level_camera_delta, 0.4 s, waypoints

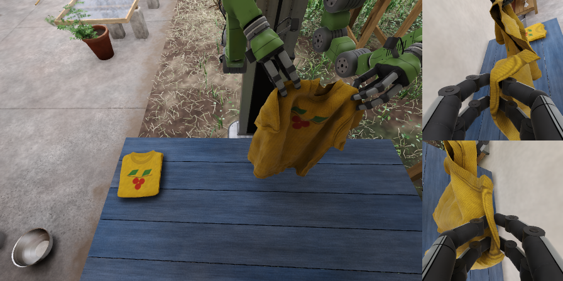R 178 393 417, 51 62 -60, -11 -64 -76, 0, tips 17 -7 148, 18 8 149, -18 8 149, -18 -7 149. L 368 438 404, -78 50 -39, -11 50 86, 0, tips 19 7 147, 18 -8 147, -18 -7 148, -18 9 148. Base. Camera 1750, -5 83 55, 100 6 0

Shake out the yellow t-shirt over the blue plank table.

R494503497489502507500t501531481i500457469m500457469r500543469 L505487498483493483500t500473483i500539473m500541470r500459471 B500500500
